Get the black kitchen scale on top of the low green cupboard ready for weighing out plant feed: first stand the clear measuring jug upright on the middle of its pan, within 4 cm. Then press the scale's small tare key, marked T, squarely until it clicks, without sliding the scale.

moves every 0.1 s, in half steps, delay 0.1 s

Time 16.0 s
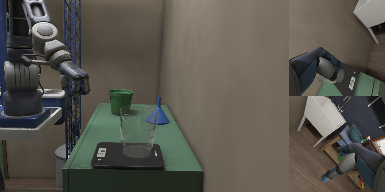C512 R375525370500600500505500400081t513490603i518589604m503590605r489590602e322450455 L454543404515598491414517548000t518463568i515462604m505463563r492466556e386448470

Li500499500
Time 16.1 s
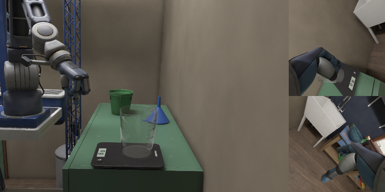C512 R375525370500600500505500400081t513490603i518589604m503590605r489590602e322450455 L454543404515598491414517548000t518463568i515463604m505463563r492466556e386448470

hold
Li500499500
hold
Li500499500
done
